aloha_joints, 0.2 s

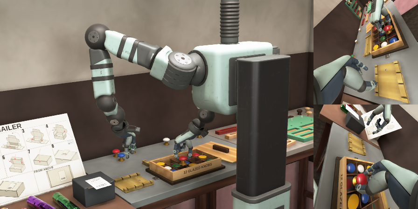R joints 87 -2 51 126 43 60 -24, 268 46 863, -1 -1 -100, 70 71 -1, 19, tips 13 17 105, 13 60 106, 5 37 57, -8 35 50. L joints 123 33 -26 131 -43 9 -102, 323 262 912, 0 1 -100, -61 79 1, 23, tips 12 -15 104, 12 -64 105, 5 -36 62, -8 -34 55. Torso joints 824. Base. Camera -992 1035 1451, 80 -55 -22, -57 -82 -3
[2.155, 0.574, -0.456, 2.294, -0.744, 0.151, -1.778, 0.29, 0.012, -0.015, 0.104, 0.012, -0.064, 0.105, 0.005, -0.036, 0.062, -0.008, -0.034, 0.055, 1.512, -0.032, 0.883, 2.205, 0.748, 1.047, -0.422, 0.23, 0.013, 0.017, 0.105, 0.013, 0.060, 0.106, 0.005, 0.037, 0.057, -0.008, 0.035, 0.050, 0.824, 0.000, 0.000, 0.000]

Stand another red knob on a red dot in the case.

[2.150, 0.576, -0.453, 2.292, -0.744, 0.153, -1.779, 0.28, 0.012, -0.014, 0.104, 0.012, -0.064, 0.105, 0.005, -0.037, 0.062, -0.008, -0.034, 0.055, 1.499, -0.037, 0.876, 2.203, 0.750, 1.057, -0.420, 0.05, 0.014, 0.024, 0.104, 0.014, 0.054, 0.105, 0.005, 0.037, 0.057, -0.008, 0.035, 0.050, 0.825, 0.000, 0.000, 0.000]
